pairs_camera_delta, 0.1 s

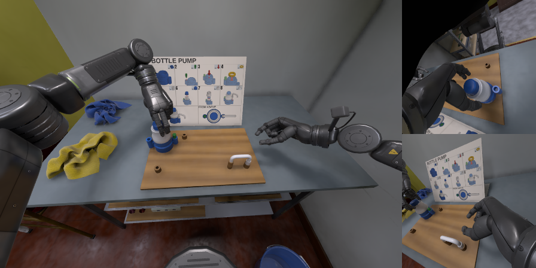R 204 11 477, -82 43 38, -5 -71 70, 13, tips 15 27 124, 15 67 126, 7 44 74, -10 40 66, -21 39 60. L -149 -34 503, -1 69 72, -54 -61 58, 75, tips 19 -2 125, 23 -94 125, 6 -91 125, -10 -40 62, -22 -39 55. Base. Head -3 37. Camera 463, 1 -70 -71

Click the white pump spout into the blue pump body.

R: position x=+0 y=+0 z=+0 grip=-1 thumb thumb_x=+0 thumb_y=+0 thumb_z=+0 index index_x=+0 index_y=+0 index_z=+0 middle middle_x=+0 middle_y=+0 middle_z=+0 ring ring_x=+0 ring_y=+0 ring_z=-1 little little_x=+0 little_y=+0 little_z=+0 | L: position x=+17 y=-21 z=-29 rotation rx=-0.1 ry=-5.4 rz=-5.3 grip=-2 thumb thumb_x=-4 thumb_y=-1 thumb_z=+0 index index_x=+0 index_y=+2 index_z=+0 middle middle_x=+0 middle_y=-1 middle_z=+0 ring ring_x=+0 ring_y=+0 ring_z=+2 little little_x=+0 little_y=-1 little_z=+3 | base forward=+0 left=+0 turn_left=+0.0 | head pan=-0.1 tilt=+0.0
